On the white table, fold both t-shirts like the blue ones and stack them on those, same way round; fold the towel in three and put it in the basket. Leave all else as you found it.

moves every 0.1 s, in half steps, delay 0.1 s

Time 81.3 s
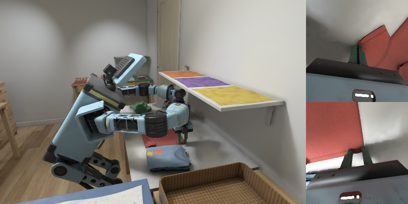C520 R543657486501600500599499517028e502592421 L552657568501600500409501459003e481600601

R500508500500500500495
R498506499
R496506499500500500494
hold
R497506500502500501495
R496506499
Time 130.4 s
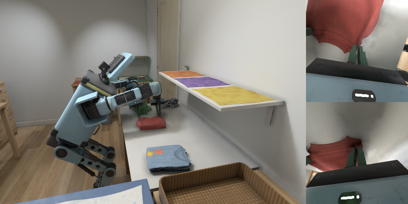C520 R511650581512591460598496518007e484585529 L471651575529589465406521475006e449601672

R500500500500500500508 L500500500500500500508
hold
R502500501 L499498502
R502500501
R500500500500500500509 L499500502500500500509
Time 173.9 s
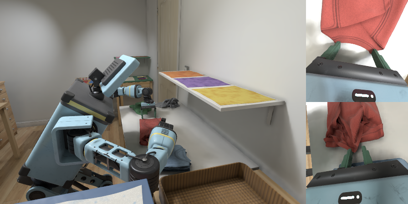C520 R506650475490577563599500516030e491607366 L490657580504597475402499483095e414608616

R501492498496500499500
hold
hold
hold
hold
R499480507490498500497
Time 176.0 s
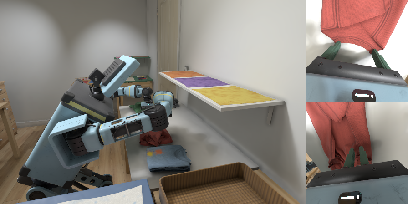C520 R513642513497600508598501517016e500587434 L490657580504597475402499482095e414608616

R506528528490500497500
R504542521494500498500e492516537
R503550515496500499500e493516522
R503550512e497524518
R502532507
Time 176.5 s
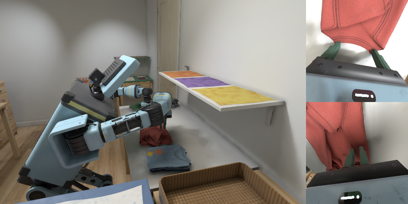C520 R514652519499600500598501517016e498592444 L490656580504597475402499483095e414608616

L500504500
R500500500498500499497
hold
hold
hold
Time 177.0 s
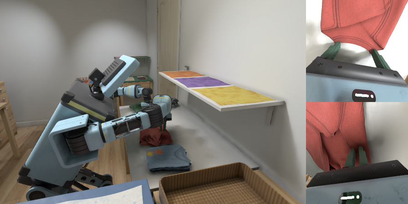C520 R514654520499600499598501517013e498593445 L490656580504597475402499482095e414608616

hold
R505500491
R508502481500500500503
R507502475498500499500 L501502498
R508502473
R510502475497500500497
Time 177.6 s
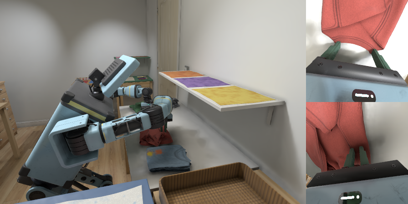C520 R515654515500600499598500517016e500592440 L490656580504597475402499482095e414608616

R511502473
R510502470497500500492 L500504500
R512502469497502498500
R509502469497502498511
R512502469
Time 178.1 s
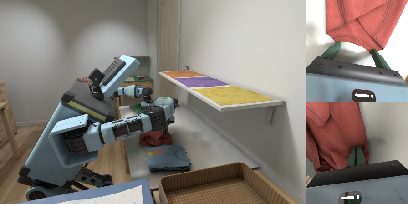C520 R518655507501600497599500517004e502591433 L490656580504597475402499483095e414608616

R513502467497500500500
R513502467496500499500
R513502467496500499500
R513500467496500499500
R513500467 L501502498
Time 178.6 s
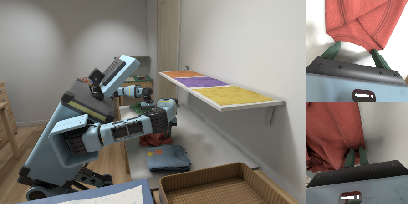C520 R522655498502600494599499516015e503591426 L490656580504597475402499482095e414608616

R513500467497500500500
R513502467494500501500 L501504498
R514502468
R514500468496500499500
R514500468496500499500e500490480 L501502498
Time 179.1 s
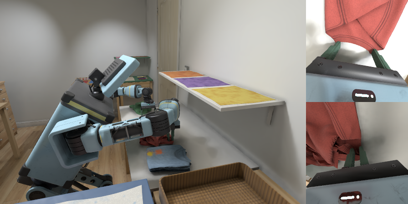C520 R525655489502600490599500516015e504591420 L490657580504597475402499483095e414608616

R513500470496500499500
R513500470496500499500
R512502471
R512502471496500499500 L500504500
R512502471
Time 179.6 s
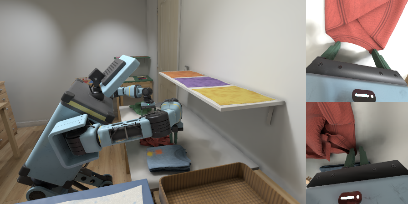C520 R529656481503599487599500517015e504589415 L490656580504597475402499483095e414608616

R511500476497500500500
R511500476496500499500 L501502498
R509500479
R506500489 L501504498
R502500497
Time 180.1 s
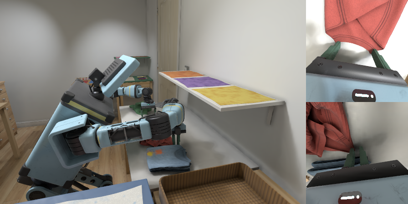C520 R532656474503599484599499517015e504589411 L490656580504597475402499482095e414608616

hold
hold
L501502498
R498488503
R491468508506500499500
R486452515510500497500 L500504500
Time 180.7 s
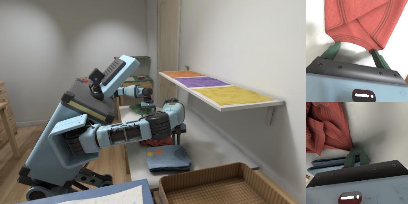C520 R531652475503599485599499517015e503588410 L490657580503597475402499483095e414608616

R484446518512500497500
R478452521511498499500 L501502498
R474460523511498499500
R469466527510500500500e494480498
R464470530508500503500e494478508
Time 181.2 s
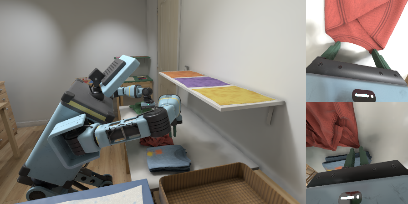C520 R525640481505600496598495517015e502582408 L490656580504597475402499483095e414608616

R457476535506500505500 L500504500
R454480540506500505500
R451484540506500505500
R450486542506500505500 L500502500
R451490540506500505500
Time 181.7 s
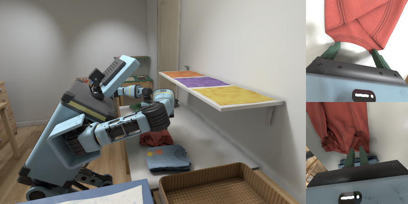C520 R512635491501600502599498517015e501579413 L490656580504597475402499483095e414608616

R454494540505500504500
R465498529503500502500 L501504498
R483500515
hold
L500502500
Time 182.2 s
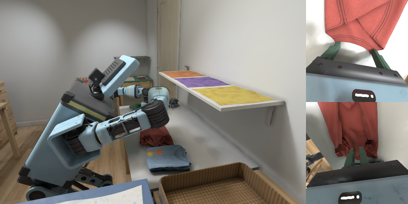C520 R504634498499600505599500517015e501578418 L490656580504597475402499483095e414608616

hold
hold
R512502494500496500505 L500482503503502500492
R523502490499494502510 L501460506506502499490
R524502488497492500500 L501452506506500499489
R521502489498492499500 L499458502507500501489
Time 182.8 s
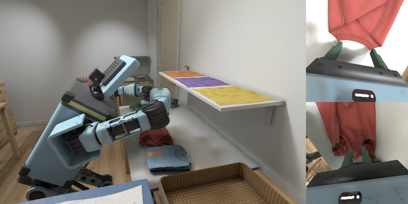C520 R508634496499600504598501521025e501579417 L490650581504597478401500483080e414606616

R519502489500494497500 L498464496508500499500
R517502491500496497500 L499470489508500496494
R515504494498496496500 L497472478508500496500
R512504494498494496503 L494474465508500499494
R512504494 L494474452508500499500e521480493
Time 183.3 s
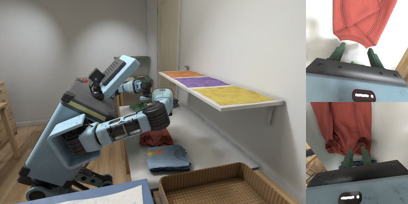C520 R512635494501600503597498526028e501580415 L489641576506599486401503483062e417603615

R512504494500496497500 L493474441508500496493
R512504494500494497500 L490476434508500496500
R509504495498494496500 L490480429510500497494
R509504495498496496500 L490482424510500497500
R509504495500496497503 L490484421508500499493
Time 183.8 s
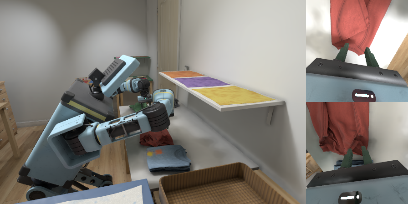C520 R515636492504600502595496530028e502580414 L487635557509599495402508484049e427599611

R509504495500494497500 L490488421508498499500e555480472
R509504495498494496500e498496499 L490492424510498497497e554476466
R509502495 L491496430507500498500
R508502496500496497500 L491498433502502497500
R509506495500496500500 L493502434
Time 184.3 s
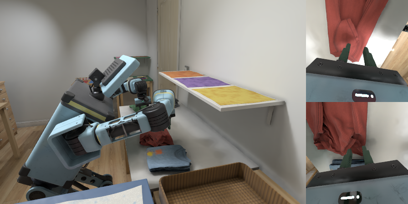C520 R518637491507600501594493535031e502580414 L484633537511599502402511484039e441594602

R509504495500496500500 L495500435500500497496
R508504493500496500500 L493502437
R506504495500496500500 L493504437500500497500
R505504496500496500500 L495504438501500496500e539486459
R505506496500496500500 L495504438500500497497e538484454
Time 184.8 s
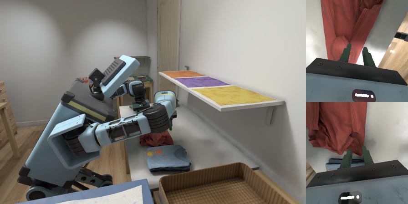C520 R520638489506600501592494538031e502581412 L482633519514599502402514484035e453592591

R505506496500496500500 L494506439500500497500
R505504496500496500500 L495508441
R505502496498496499500 L497510442
R505504496 L496510444501500498497
R505504496500496500500 L495512448500500497500
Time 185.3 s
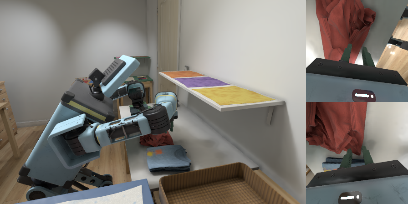C520 R521639488507600501591493541031e502582412 L481636502515599503403516484029e463590577

L496512449500500497500
R504502498500498500500 L497514452
R504504498500498500500 L497514458
R501502498500498500500 L498508476498500499500
L499502492
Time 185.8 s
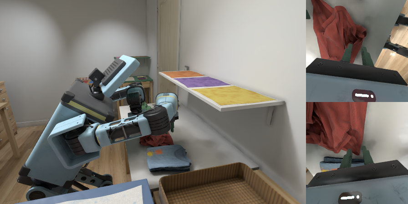C520 R522640488506600501590494544031e502583411 L480639491517599503403517483029e469591567

Le498490499
R500500500
hold
R501502498500498500500
R500502500499490502500 L500502500501500498500
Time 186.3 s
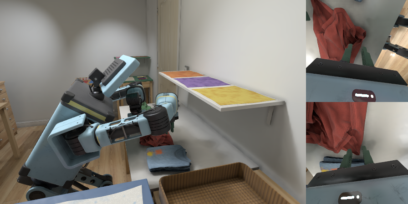C520 R522640488506600501589494544031e502583411 L480639491517598502403517483029e468590567

R500502500499482502500 L500504500501500498497
R500504500499478502500
R501506498499476502500 L500504500
R501506498500474503500 L502504501500500497500
R501506498499474504500 L503504500
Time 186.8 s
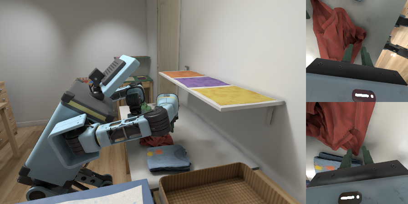C520 R522641488504600502578496562031e503585411 L480640491519598503403519484026e469590567

R501504498498472503500 L501504498501500498500
R500504500499470502497 L500506500501500498497
R500506500500470503500 L500506500
R501508498499470504500 L500506500500500497500
R501508498498468503500 L501506498
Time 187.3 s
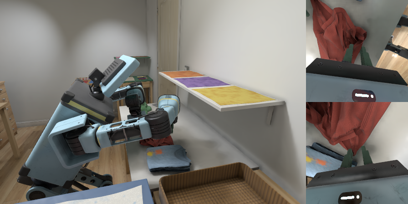C520 R523643487500600501558499582028e503587411 L480641491521598503404521484023e469590566

R500506500499468502500 L501506498501500498500
R498506499499468502500 L500506500501500498500
R500506497498468503500e500504503 L502506501500500497497
R500506500499468504500 L502506501500500497497
R500506500499468504497 L500506500
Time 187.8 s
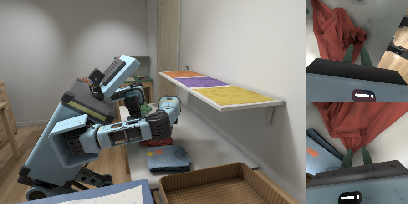C520 R523644487497600499530501595028e504589412 L481643491523597504404523484020e469591566

R500508500498466503497 L501506498501500498500
R500508500499466502500 L501508498
R500506500500468503500 L500508500501500498500
R498506499500468503500 L500508500
R498508499500468503500 L500506500
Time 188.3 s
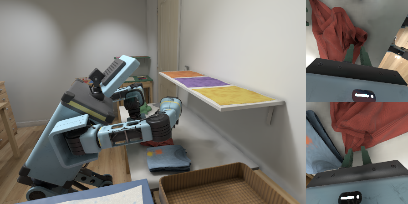C520 R522646487495600498498502600025e504592413 L481645491524597505404524484020e469592566

R500508500500470503500e501502506 L500506500
R500506500500470503500e501502506 L500508500
R500506500500470503500 L500508500
R500506500500472503500 L500506500
R501506498500474503500 L502506501
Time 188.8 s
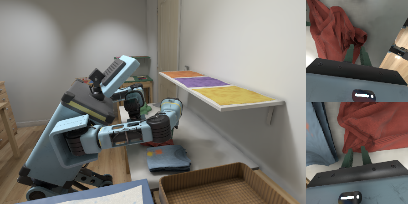C520 R522648487493600496470501595025e504593414 L481647491524597505404524484020e470593566

R500506497500474503500 L502508501
R498506499500474503500 L500508500
R500506500500476503500 L500506500
R500506500499480502500 L500504500
R500502500500488500500
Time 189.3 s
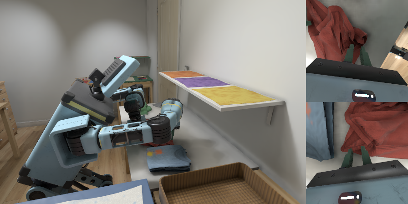C520 R522650486491599494449500586025e505595415 L481649491524597505404524484020e470594566

L500502500
R500500500
L500500500
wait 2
R500504500 L500504500
R500510500 L501508498498500499500
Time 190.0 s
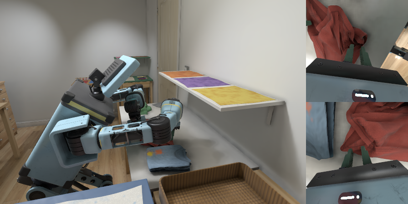C520 R522650486491599495447500585025e505595415 L481649491524597505404524484020e470595566

R501512498 L501510498
R501512498 L500510500
R500512500 L498510499
R500512500 L501510498
R500512500 L501510498
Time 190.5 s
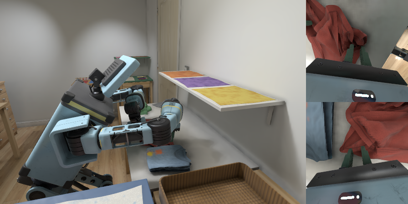C520 R522653486491599495447500585025e505597415 L481652490524597504404525484020e470596566

R501512498499500502500 L500510500
R501510498 L498510499
R500508500 L500510497
R500506500
hold
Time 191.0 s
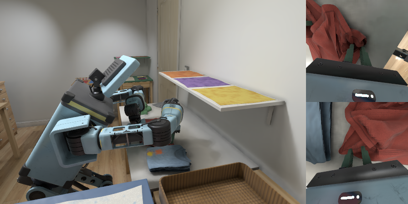C520 R523656486491599494447500585025e505598415 L481654490524597504404525484020e470598565

hold
R500500500500500500497 L500500500500500500497
hold
hold
hold
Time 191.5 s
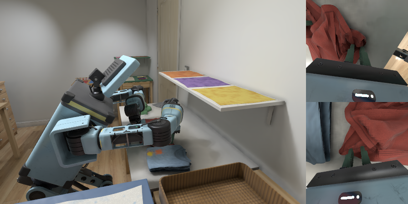C520 R523656486491599494447500585022e505598415 L481654490524597504404525484017e470598565

R500500500500500500497
L500500500500500500497
L500500500500500500496
hold
R500500500500500500497
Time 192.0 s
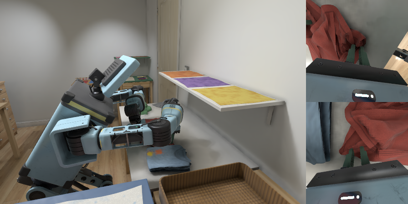C520 R523656486491599494447500585019e505598415 L481654490524597504404525484013e470598565

hold
hold
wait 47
R500500500500500500496 L502500501500500500503
L502500501500500500497
L500500500
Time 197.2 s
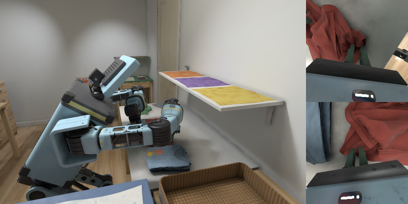C520 R523656486491599494447500585012e505598415 L481654490524597504404525484015e470598565

hold
R500500500500500500497
L500500500500500500497
hold
L500500500500500500505
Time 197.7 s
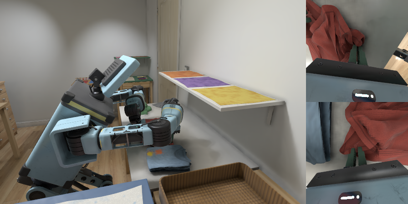C520 R523656486491599494447500585008e505598415 L481654490524597504404525484004e470598565

hold
hold
R500500500500500500492 L500500500500500500491
hold
hold
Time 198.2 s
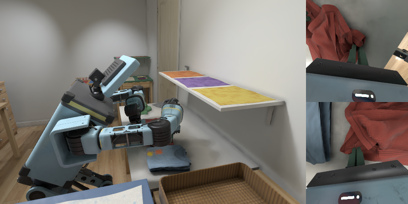C520 R523656486491599494447500585002e505598415 L481654490524597504404525484002e470598565

hold
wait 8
L498498499499500502520
hold
L500500497
L501500496500500500506
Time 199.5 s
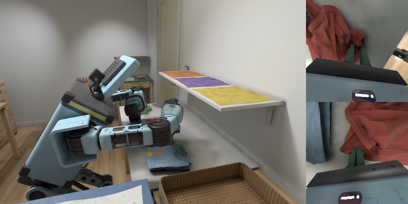C520 R523656486491599494447500585002e505598415 L481654490524597504404524484022e470598565

L501500493
L501500493
L501500493
L501500493
L501502493
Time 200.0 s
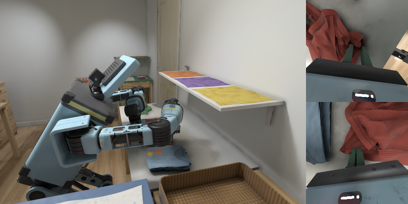C520 R523656486491599494447500585002e505598415 L481654488524597504404524484023e471598563

L501502493
L499500494
L500500497
hold
hold
L500494500
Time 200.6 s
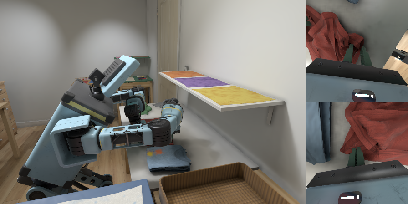C520 R523656486491599494447500585002e505598415 L481654487524597504404524484023e471598562

L500490497
L500490497
L501492496
L502496494
L502498491
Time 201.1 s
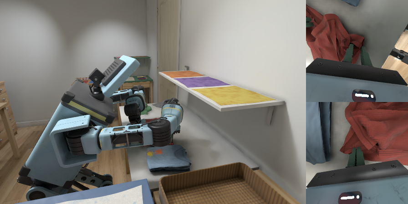C520 R523656486491599494447500585002e505598415 L481652486524597504404524484023e472597561

L502502491
L503502492
L502502494
hold
hold
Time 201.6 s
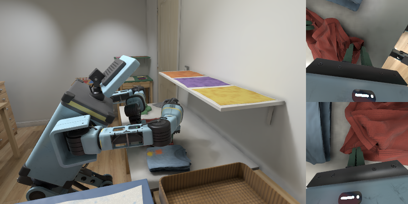C520 R523656486491599494447500585002e505598415 L482652484524597504404524484023e472597559

hold
L502496501
L505492504
L506492505
L505494506501500498497
L505496506
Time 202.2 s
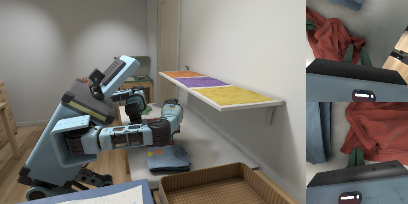C520 R523656486491599494447500585002e505598415 L483651485524597504404524484020e472596560

L505500509
L505504509
L502506507
L500508503
L500510503e499498502
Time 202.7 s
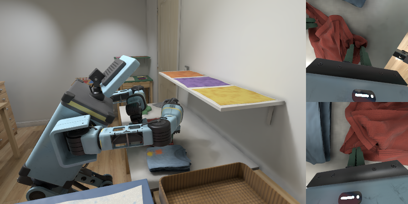C520 R523656486491599494447500585002e505598415 L484652487524597504404525484020e471597562

L499512502
L500510500
L500506500
hold
hold
L500500500500500500494
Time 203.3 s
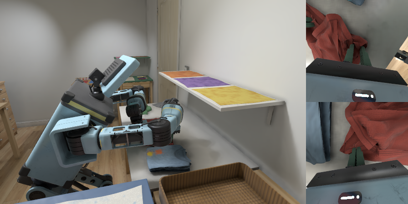C520 R523656486491599494447500585002e505598415 L484654487524597504404525484020e471597562

hold
hold
hold
L500500500500500500496
hold
L500500500500500500497
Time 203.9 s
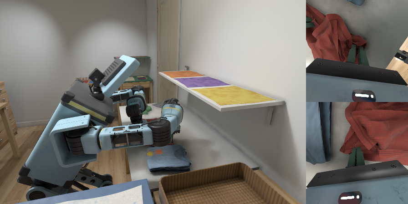C520 R523656486491599494447500585002e505598415 L484654487524597504404525484010e471597562

hold
L500500500500500500506
hold
hold
hold
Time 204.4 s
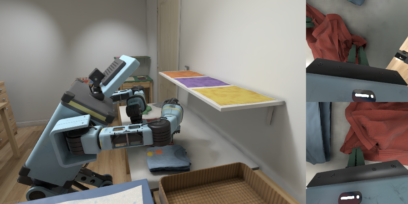C520 R523656486491599494447500585002e505598415 L484654487524597504404525484009e471597562

L500500500500500500495
L500500500500500500495
hold
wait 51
R500494497501510498500 L498494496500500503500
R501488496501518496500 L495488494501498506500
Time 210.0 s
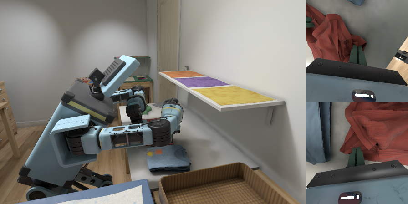C520 R523656486491599494448500585002e505598415 L484654487524597504404524484002e471597562

R502482494502522494500 L496484492502498507500
R502482497502524494500e498484486 L496484492502500507500
R502482497504524495500e498482486 L495484491502500507500
R502484497504524495500 L495482491502500507500
R504482495502526494500 L496484489501500506500
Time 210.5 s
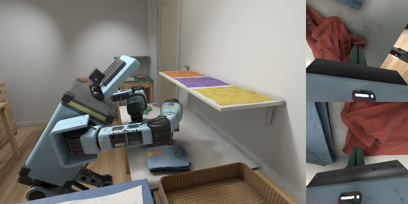C520 R523651485495600498468500595002e505594411 L482649485518598506403519484002e472595558

R504484495502528494500 L495486491501500506500
R504486495502528494500 L495488491502500507500
R504488495504528495500 L495488491502500507500
R504488495505528496500 L495490491502500507500
R502490497508530496500 L495490491
